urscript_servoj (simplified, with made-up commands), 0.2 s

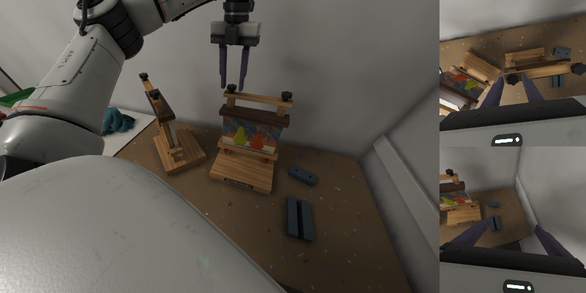R joints 15 137 49 136 -50 70 -111, 315 -179 1242, 64 0 -77, 0 -100 0, 128. L joints 117 43 -99 65 -76 107 -137, 536 348 1143, 0 0 -100, 36 -93 0, 50. Torso joints 377. Base. Head 41 45. Camera 132 53 1348, 53 46 -71, 65 -76 0
right: servoj([0.2670, 2.3932, 0.8613, 2.3764, -0.8749, 1.2194, -1.9375])
right: rq_move(0)
left: servoj([2.0483, 0.7499, -1.7302, 1.1327, -1.3264, 1.8704, -2.3827])
left: rq_move(154)
set_torso([0.377])
set_base([0.000, 0.000, 0.0000])
set_head([0.7136, 0.7861])

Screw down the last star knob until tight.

right: servoj([0.2671, 2.3945, 0.8626, 2.3757, -0.8737, 1.2197, -1.9372])
left: servoj([2.0866, 0.7443, -1.7319, 1.1323, -1.3080, 1.9023, -2.3733])
set_base([0.000, 0.000, 0.0001])
